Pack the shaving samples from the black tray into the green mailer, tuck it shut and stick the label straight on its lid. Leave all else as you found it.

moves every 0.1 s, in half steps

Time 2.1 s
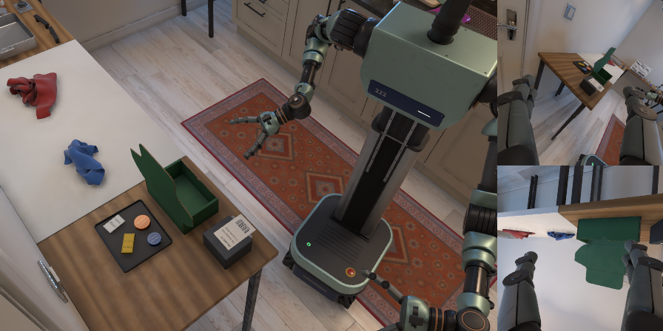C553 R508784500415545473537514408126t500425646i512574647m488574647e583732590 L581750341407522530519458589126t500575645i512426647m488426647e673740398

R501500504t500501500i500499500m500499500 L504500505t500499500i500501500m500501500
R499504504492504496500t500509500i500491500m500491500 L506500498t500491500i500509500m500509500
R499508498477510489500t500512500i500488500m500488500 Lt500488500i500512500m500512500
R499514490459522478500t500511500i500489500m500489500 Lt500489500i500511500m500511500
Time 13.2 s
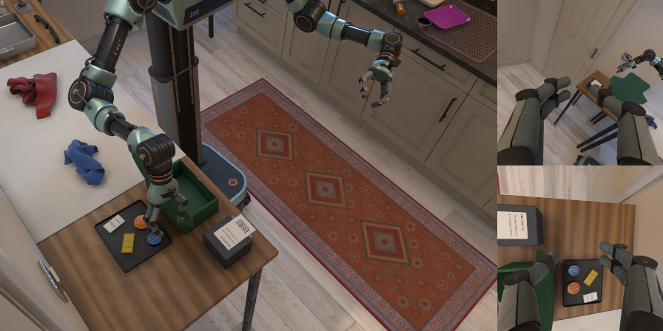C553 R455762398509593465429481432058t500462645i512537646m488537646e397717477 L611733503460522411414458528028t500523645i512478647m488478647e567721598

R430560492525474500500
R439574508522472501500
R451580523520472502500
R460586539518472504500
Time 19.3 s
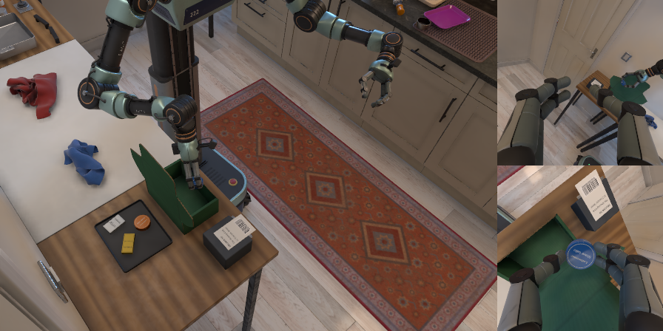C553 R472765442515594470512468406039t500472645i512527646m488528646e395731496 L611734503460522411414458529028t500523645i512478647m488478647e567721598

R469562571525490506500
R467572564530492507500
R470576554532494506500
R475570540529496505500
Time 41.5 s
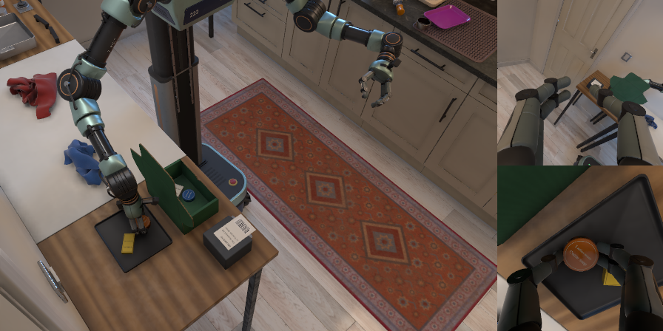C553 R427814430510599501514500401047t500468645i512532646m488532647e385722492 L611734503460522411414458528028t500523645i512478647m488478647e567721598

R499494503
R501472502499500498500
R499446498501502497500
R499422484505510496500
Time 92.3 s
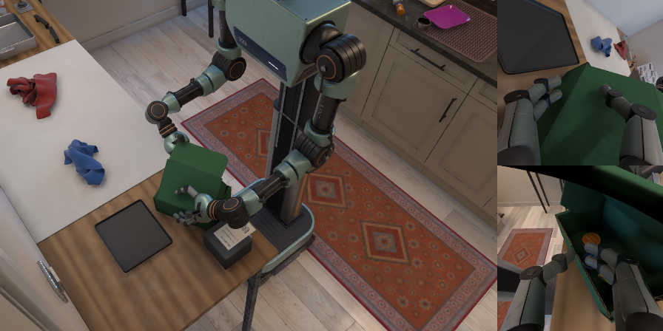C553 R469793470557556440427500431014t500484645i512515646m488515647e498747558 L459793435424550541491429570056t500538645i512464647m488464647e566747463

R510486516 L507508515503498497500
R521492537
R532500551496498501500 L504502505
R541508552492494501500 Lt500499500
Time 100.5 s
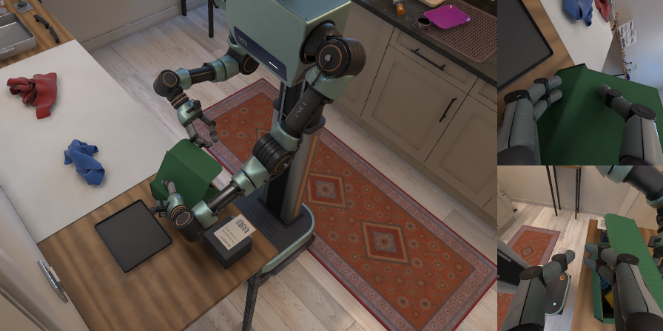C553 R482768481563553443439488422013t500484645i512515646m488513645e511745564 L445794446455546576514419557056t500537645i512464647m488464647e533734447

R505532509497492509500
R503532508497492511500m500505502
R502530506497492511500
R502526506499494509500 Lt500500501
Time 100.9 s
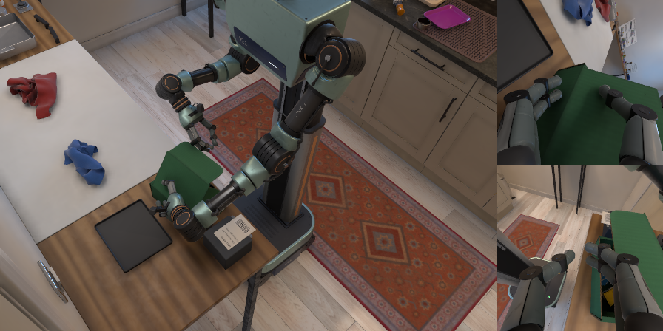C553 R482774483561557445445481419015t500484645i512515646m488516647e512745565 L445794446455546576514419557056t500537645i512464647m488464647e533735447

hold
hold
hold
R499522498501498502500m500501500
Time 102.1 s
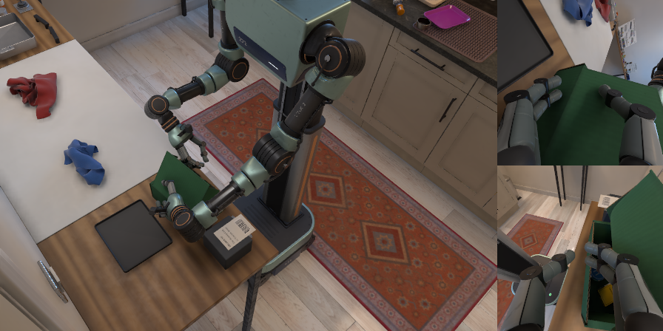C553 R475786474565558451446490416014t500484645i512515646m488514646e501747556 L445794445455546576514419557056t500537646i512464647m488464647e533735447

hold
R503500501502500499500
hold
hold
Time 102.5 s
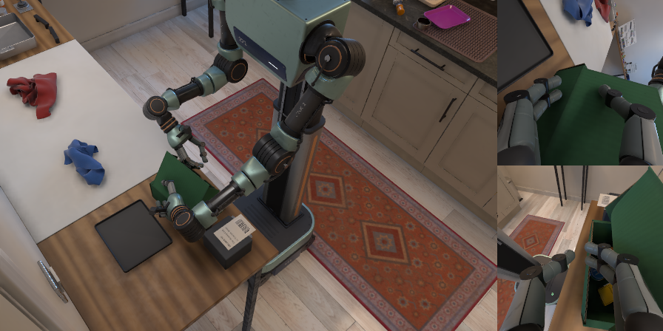C553 R474786474566559452446493416014t500484645i512515646m488515646e500747555 L445794445455546576514419557056t500537646i512464647m488464647e533735447

R503504503m500503501 L507498508492500507500
R503508503 L507500508485500511500t500500499
R506512506 L509500509484500514500
R507514508501500497500 L510502511484500514500
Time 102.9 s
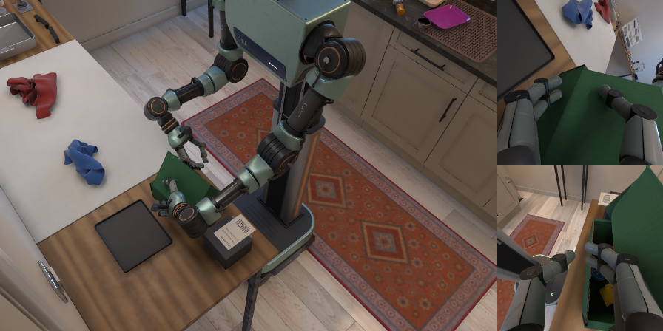C553 R475788474566558452446493416014t500484645i512515646m488516647e500747555 L445794445451549572519425563056t500537645i512464647m488464647e537737451

R509514509506500494500 L509504509482502515500
R509512509509500491500 L507504508482502515500
R508510510511500490500m500501500 L507504508482500515500t500500501
R508508510513500487500 L507506508482500515500t500499501
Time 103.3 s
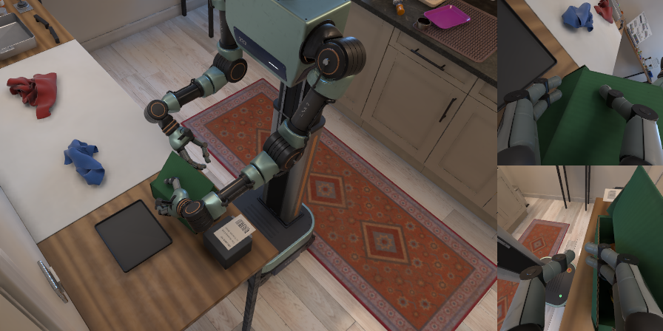C553 R476790476569557456445503417014t500484645i512515646m488516647e499747555 L446794446445552565527437573057t500538645i512464647m488464647e541741456

R510508511515498487500 L507506508482500515500
R508510510513498489500 L506506511484502514500
R508510510510500492500 L506508511482502515500
R508508510508500493500 L505508509482500515500t500498501
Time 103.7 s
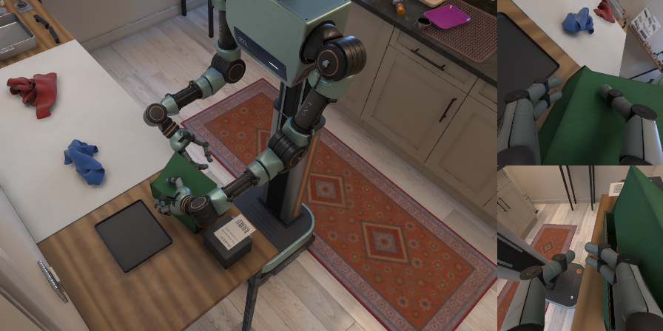C553 R478792478573555461446514417014t500484645i512515646m488515647e498747554 L446794446440553560533447578057t500538645i512464647m488464647e545743460

R508508510 L505510509482500515500t500497501
R508506510 L506510511480500515500
R513488515497500503500 L505510509480500515500
R514466516492500507500m500501499 L505510509480500515500t500497500
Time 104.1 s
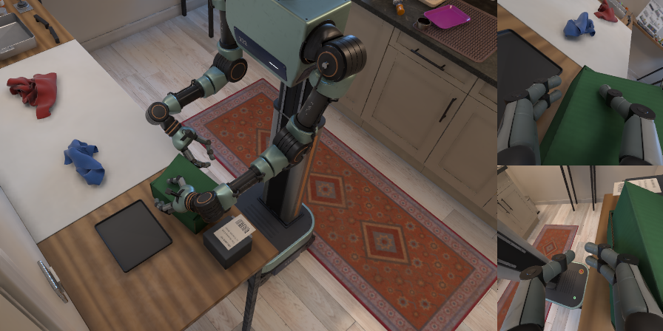C553 R480792480574555461446515417014t500484645i512515646m488515647e499747556 L446794447434553554537460584057t500538646i512464647m488464647e549744464

R504450505485502513500 L504510507480500515500t500497499
R489448487480508517500m500499499 L504506507480500517500
R470466460485518511500m500499500 L504508505479500518500t500496499
R456496443492526503500 L504506505480500515500
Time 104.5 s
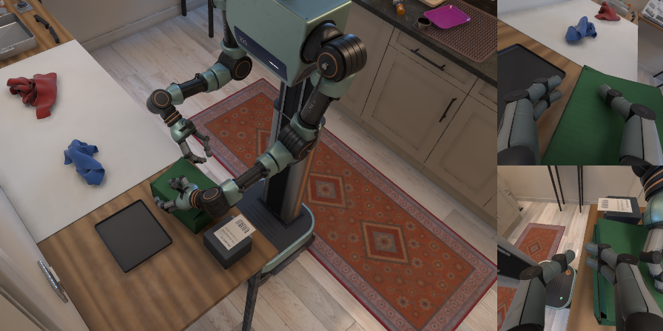C553 R477782476565557450439500421014t500484645i512515646m488516646e503747558 L447794448428551547541477588056t500537645i512464647m488464647e553746469

R459522448497526499500 L504490501486500509500
R474538467499520498500 L507474496493500504500
R492542488 L515464489t500501500
R503538503 L530468482
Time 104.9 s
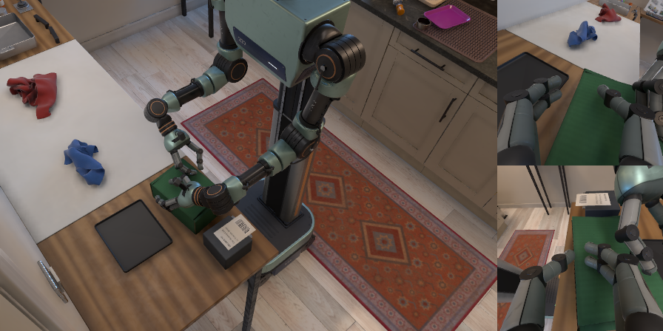C553 R470789468558556441429500430014t500484645i512515646m488514646e500747555 L449789446426551544542484589054t500535645i512464647m488464647e556746471

R507536508m500501501 L537470473t500502500
R506532506 L538472468
R503520503 L535474472t500501500
L530480477
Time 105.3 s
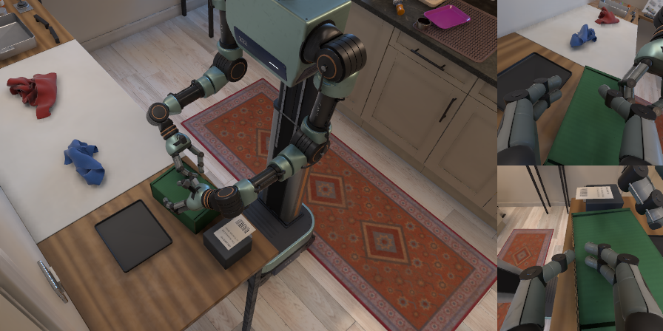C553 R471793468558555440428500430014t500484645i512515646m488515646e499747556 L457783439426551544542484589055t500536645i512464647m488464647e563747467

L518488485
hold
Rm500501501
hold
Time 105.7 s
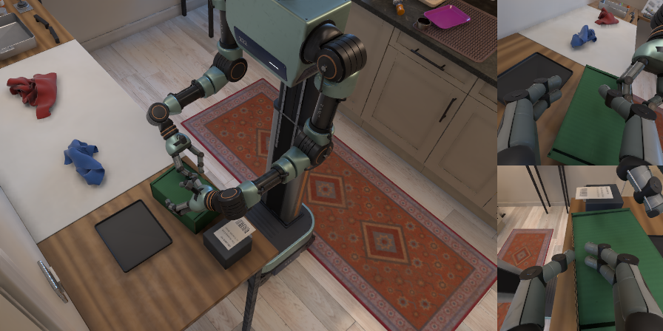C553 R471793468558556440428499430014t500484645i512515646m488514646e499747556 L458782438426551544542484589055t500537645i512464647m488464647e565747465

hold
hold
R489494518503506501500t500493500i500507500m500510501 L520486497491496497500t500492500i500509500m500508500
R471484533503512503500m500511501 L543474490482492496500t500488500i500512500m500512500
R451480548501516504500 L571476485472488492500t500488500i500512500m500512500
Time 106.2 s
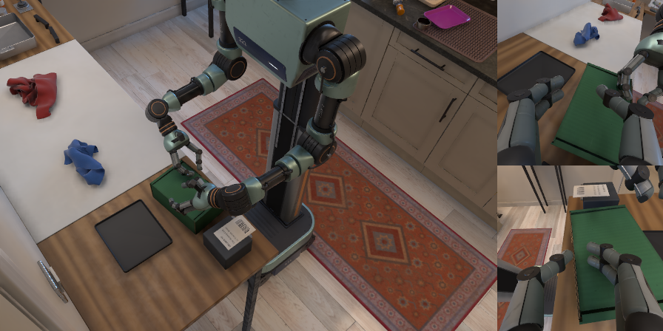C553 R467792471554557439425499433024t500479645i512519646m488521647e499747560 L462779436426555539539489591044t500531645i512470647m488470647e570747467

R438488561503520503500m500502499 L592486478467484490500t500499500i500502500m500502500
R430494568506524504500m500499499 L602494470465482489500t500495499i500505499m500504499
R429498566508524504500 L599498467467484490500t500499500i500501500m500501500
R425500565508524504500m500499500 L601502462466482488500t500495499i500505499m500504499
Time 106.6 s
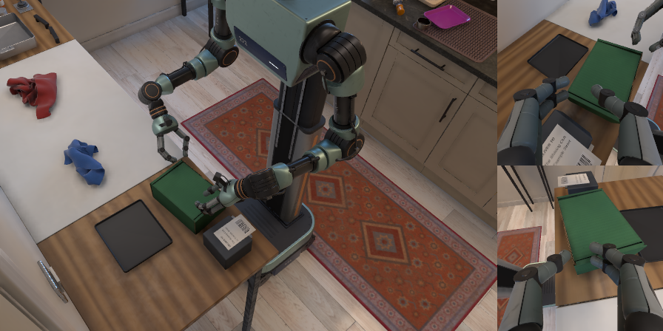C553 R452790484542561433416500446028t500477645i512522646m488523646e490746577 L483777429427567514528510595031t500524645i512477646m488476646e592744469

R426502563509524503500 L599506461466480486500t500493498i500506498m500506498
R427502560513522502500 L597508461464482487500t500500501i500501500m500500501
R425500559515522501500 L598510459464482487500t500498500i500502500m500502500
R421500560515522501500 L599512456464480487500t500502501i500498501m500500501
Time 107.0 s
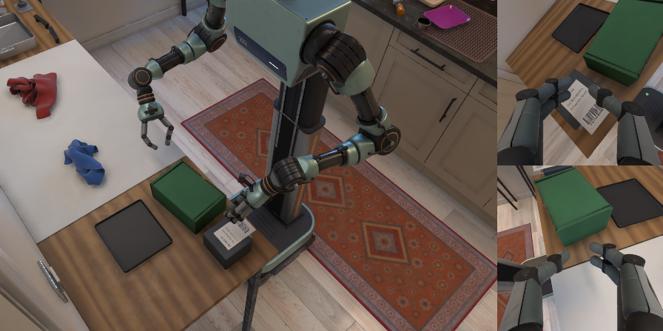C553 R437790496531567433409502460028t500477645i512522646m488522646e479740591 L501778421433574490519530593025t500521645i512480646m488478646e616733466

R424498557513520502500 L597512455464480487500t500498500i500501500m500502500
R424498561510518505500 L600514452462482487500t500501501i500499501m500500501
R429498564506518506500 L600516452462482487500
R445500556503518508500 L599518450462482487500
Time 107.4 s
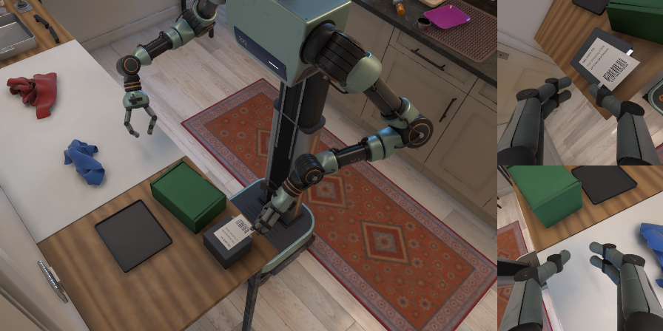C553 R420789508521573435404504473028t500477645i512522646m488522646e468732602 L521780410443573462511553584025t500521645i512480646m488479647e631718461

R459500547501516508500 L601520447460482488500
R480500530 L601520447461484490500
L601522447463484489500
L595524445463486489500
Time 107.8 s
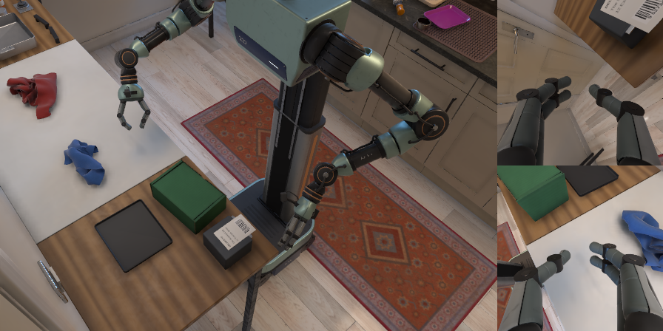C553 R412789516512574434402500482028t500477645i512522646m488522646e466727607 L544784398455562435508575566026t500522646i512479647m488479647e638709460

L593528444461486490500
L592530446459488491500
L589530451459490491500
L571526461466492492500
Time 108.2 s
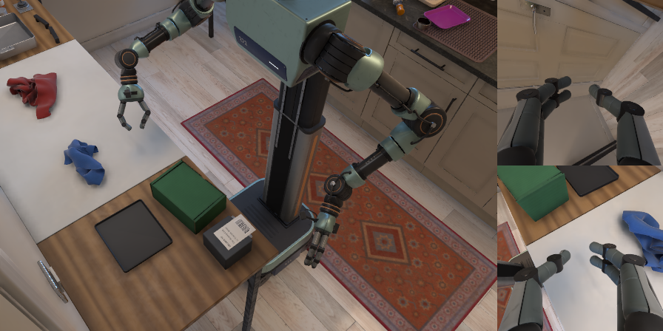C553 R412789515512574434402500482028t500477645i512522646m488522646e466727607 L563790385465543417510590542026t500522646i512479647m488479647e637711465

L548522473475494494500
L525514487486496496500
hold
hold
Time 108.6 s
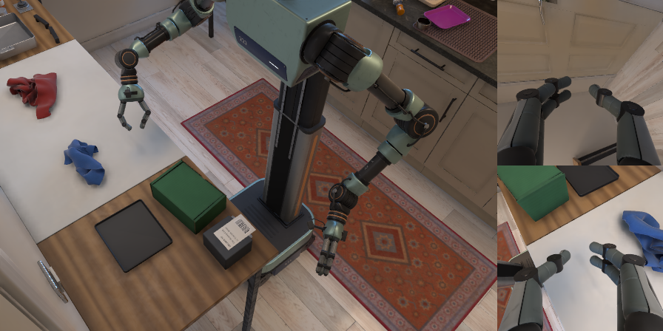C553 R412789515512574434402500482028t500477645i512522646m488522646e466727607 L569792381469533411511594532026t500522646i512479647m488479647e634715467

hold
L503504503
hold
R503498508
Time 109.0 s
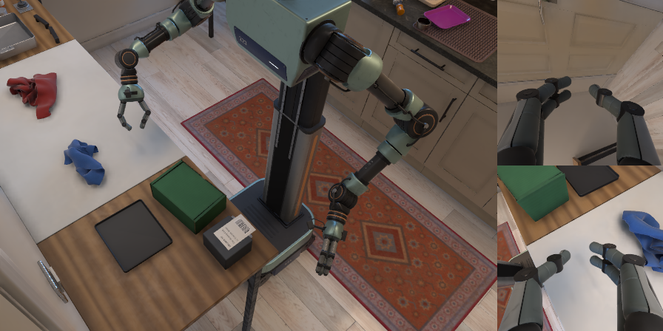C553 R412789515512574434402500482028t500477645i512522646m488522646e466727607 L569793382469534411511594532026t500522646i512479647m488479647e634715468

hold
R502500506500502500500
hold
hold
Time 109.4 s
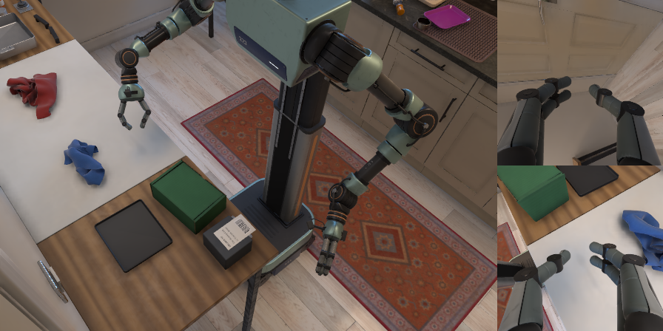C553 R412789516512574434402500482028t500477645i512522646m488522646e466727608 L569793382469534411511594532026t500522646i512479647m488479647e634715468

B499500499
B495497492
B486492480
B475487465
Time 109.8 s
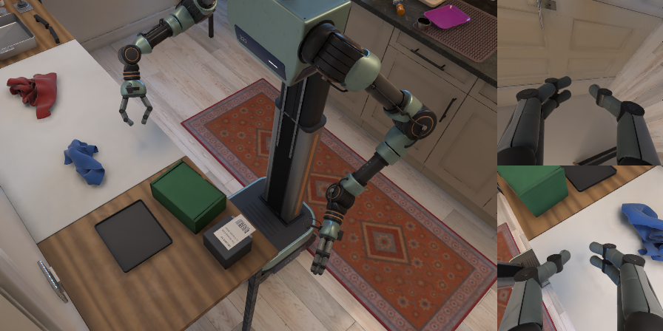C553 R413789524510575434401501486028t500477645i512522646m488522646e469727613 L564793383465534413513594532026t500522646i512479647m488479647e633715468

B465483453
B457480441
B452478434
B449477429
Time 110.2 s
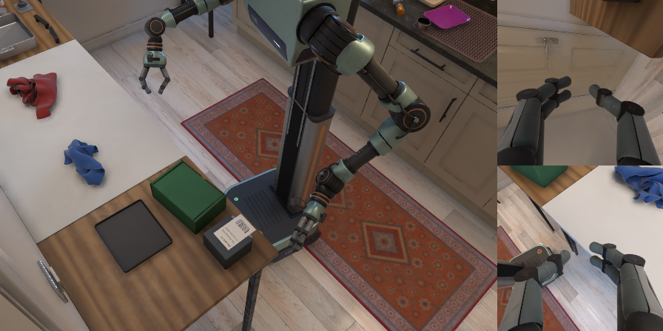C553 R425789569497574433400500505028t500477645i512522646m488522646e494726642 L548792403450533420518594528026t500522646i512479647m488479647e631715471

B448476428
B450477430
B452478433
B458481441
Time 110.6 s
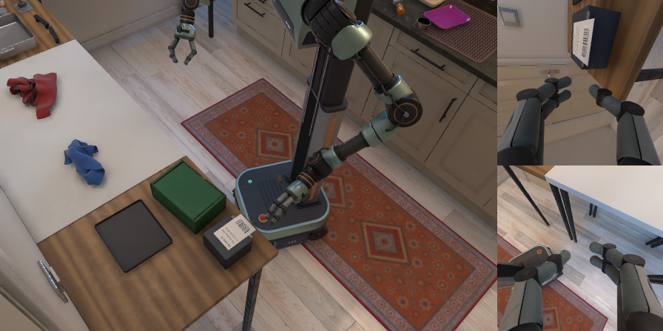C553 R444789609485574435403501523028t500477645i512522646m488522646e531727672 L535792423436534431523594524026t500522646i512479647m488479647e629715476

B466484453
B474487463
B483492476
hold
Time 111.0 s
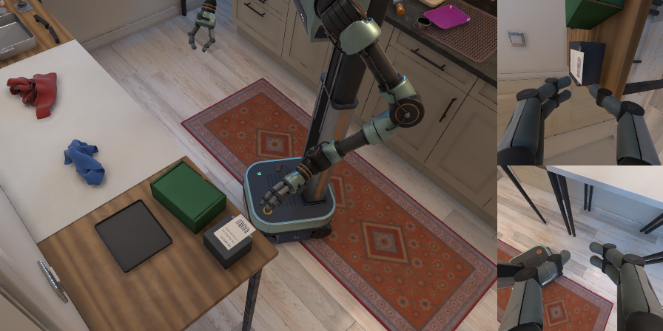C553 R462788630477574437406499534028t500477645i512522646m488522646e552728683 L531793435428533439525594522026t500522646i512479647m488479647e627716479

hold
hold
hold
R511498503
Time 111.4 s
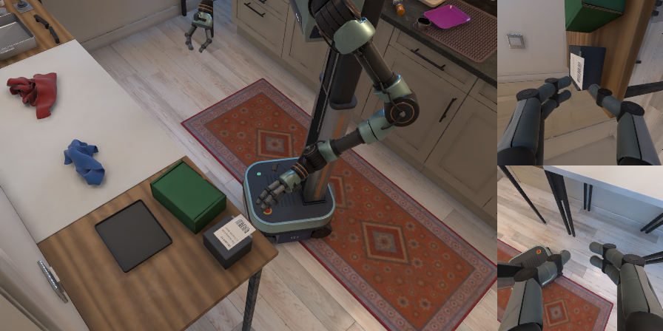C553 R459789631477574437406501534028t500477645i512522646m488522646e551728683 L528793436429534439526594522026t500522646i512479647m488479647e627717479

hold
hold
hold
hold
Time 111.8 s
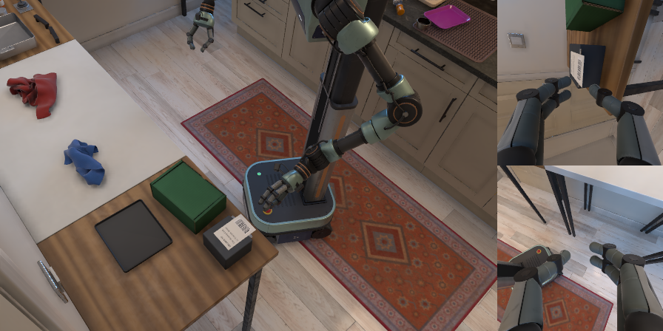C553 R460789631477574437406500534028t500477645i512522646m488522646e551728683 L529793436428534439525594522026t500522646i512479647m488479647e627716479

hold
L491508497
L480514490501500502500
L476512485
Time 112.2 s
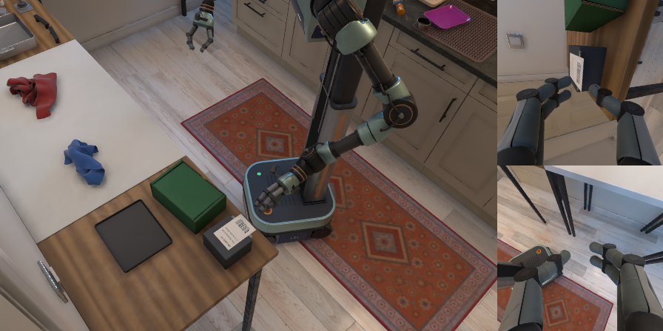C553 R460789631477574437406500534028t500477645i512522646m488522646e551728683 L525795434428533439525594522026t500522646i512479647m488479647e625719480

L479510482499500498500
L488506489
L497502497
hold
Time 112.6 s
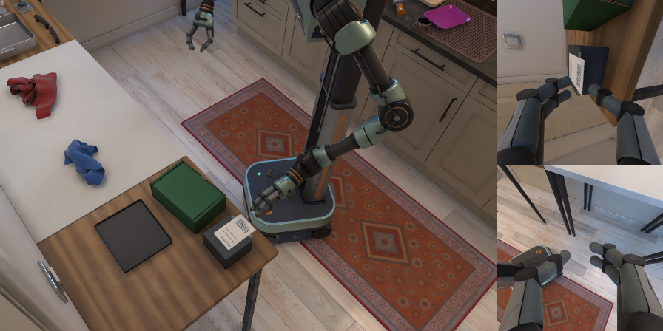C553 R460789631477574437406500534028t500477645i512522646m488522646e551728683 L523796432429534439526594522026t500522646i512479647m488479647e623721479

L503500503
hold
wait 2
L501500504
L501500504
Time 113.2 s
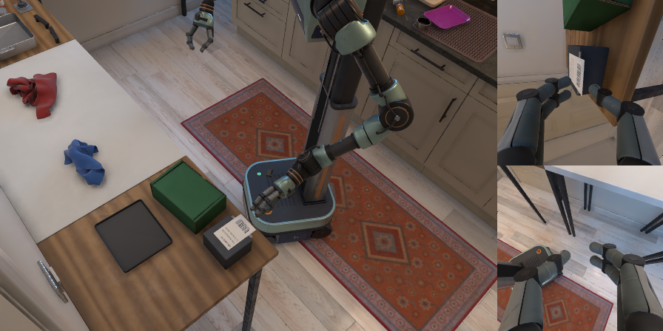C553 R460789631477574437406500534028t500477645i512522646m488522646e551728683 L523795432429534439526594522026t500522646i512479647m488479647e623721479

hold
hold
L485512486502500499500
L466524469
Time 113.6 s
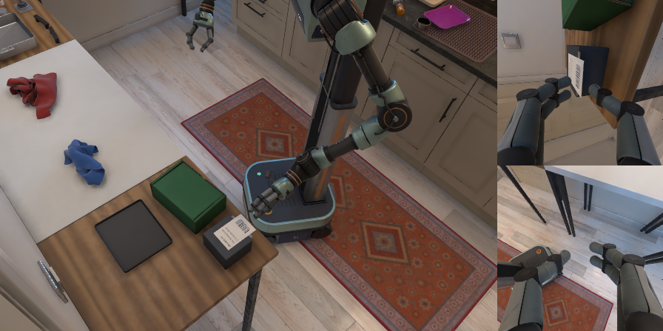C553 R460789631477574437406500534028t500477645i512522646m488522646e551728683 L520797430429535439526594523026t500522646i512479647m488479647e621721478

L461524465
L468518473
L483510487
hold
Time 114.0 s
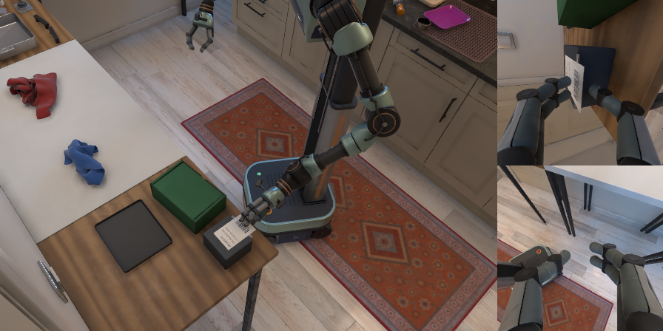C553 R460789631477574437406500534028t500477645i512522646m488522646e551728683 L514800424429535439526594523026t500522646i512479647m488479647e614726477

hold
Lt500495500i500505500m500505500
Li500506500m500506500
L500500500t500495500i500506500m500506500
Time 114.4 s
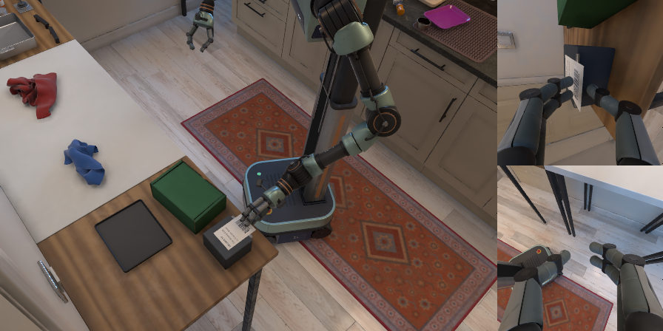C553 R460789631477574437406500534028t500477645i512522646m488522646e551728683 L515800425429535439526594523018t500518646i512483647m488483647e614726477

Lt500495500i500506500m500506500
Lt500495500i500506500m500506500
Lt500495500i500506500m500506500
Lt500495500i500506500m500506500
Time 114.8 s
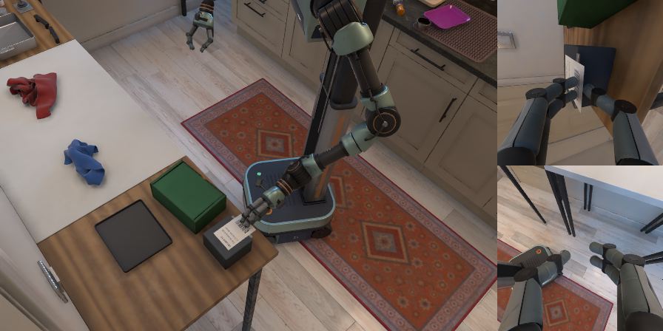C553 R460789631477574437406500534028t500477645i512522646m488522646e551728683 L514800424429535439526594523006t500512646i512490647m488489647e614726477

Lt500495500i500506500m500506500
Lt500495500i500506500m500506500
Lt500499500i500502499m500503499
Lt500495497i500505497m500506497
Lt500490495i500509495m500509495
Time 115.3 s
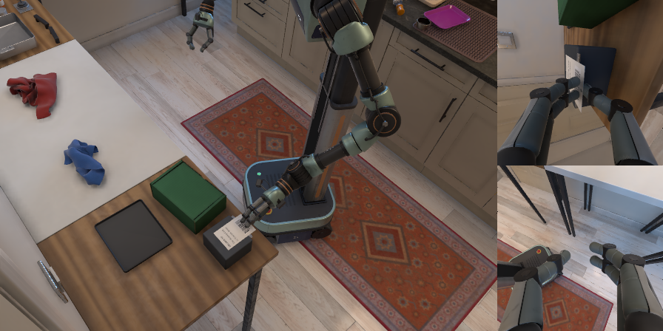C553 R460789631477574437406500534028t500477645i512522646m488522646e551728683 L514800425429535439526594523000t500509646i512492647m488492648e614726477

Lt500488494i500511495m500511495
L503498503m500510495
L503482503t500488494m500511495
L503460503
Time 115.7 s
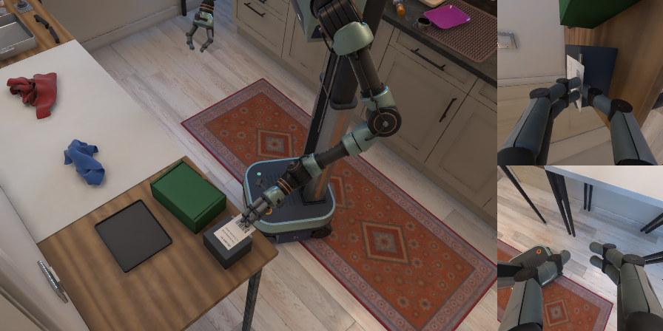C553 R460789631477574437406500534028t500477645i512522646m488522646e551728683 L514798424429535439526594523000t500507645i512494646m488494647e615725476

L505440503
L504424505t500490495
L488416515498498501500
L471420527
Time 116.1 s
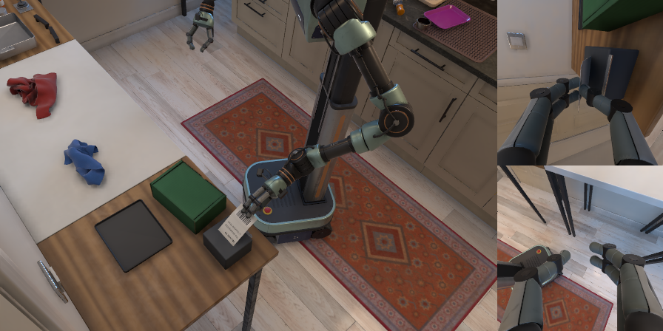C553 R460788631477574437406500534028t500477645i512522646m488522646e551728683 L513783425429535439526594523000t500506644i512494646m488494647e619713465

L449452544498496501500
L430482561499494503500
L424498568499492503500
L422502568498494501500
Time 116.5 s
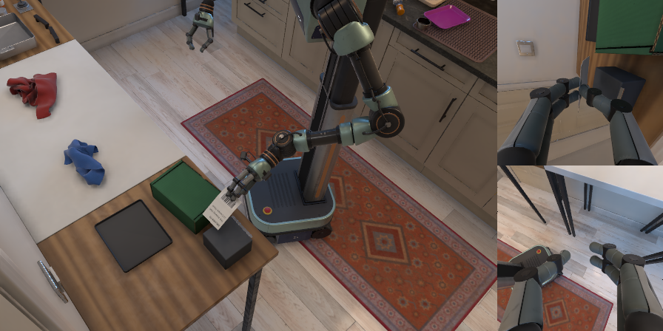C553 R460789631477574437406500534028t500477645i512522646m488522646e551728683 L500777436432534435524594523000t500506644i512494646m488494647e614726477

L422504568500494500500
L422504568500494500500
L420504569500496500500
L421506566500496500500
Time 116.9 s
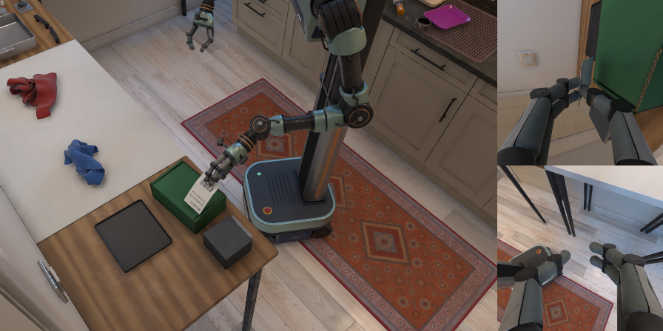C553 R460789631477574437406500534028t500477645i512522646m488522646e551728683 L482777451435534432523594524000t500506644i512494646m488494647e599743503

L435506558498496501500
L449504549499496503500
L473502528
hold
